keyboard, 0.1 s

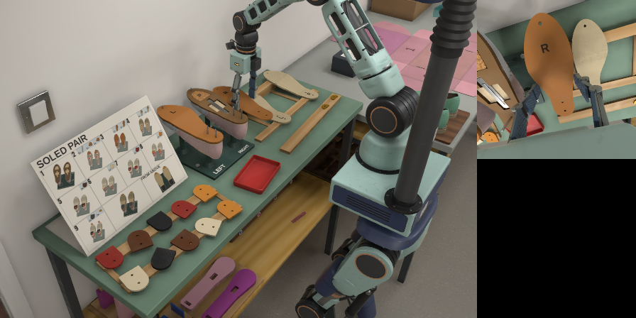R 20 891 1442, -2 100 1, 59 1 81, 82. Base. Camera 1006, 0 62 78, 100 0 0

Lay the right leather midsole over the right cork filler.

> a6 r25 s3 x11
